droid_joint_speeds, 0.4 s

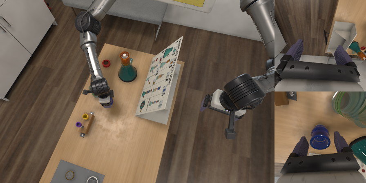R joints 56 31 -76 71 63 -77 101, 582 -225 72, 0 -1 -100, -88 -48 1, 76. L joints 69 41 -51 94 74 -115 44, 561 277 388, 0 0 -100, 0 -100 0, 94. Torso joints 481. Base. Camera 828 97 991, -35 -18 -92, -37 93 -4

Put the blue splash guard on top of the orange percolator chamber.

[-0.02, -0.02, 0.00, -0.04, -0.01, 0.02, -0.02, 0.19, 0.00, 0.00, 0.00, 0.00, 0.00, 0.00, 0.00, 0.00, 0.000, 0.000, 0.000, 0.000]
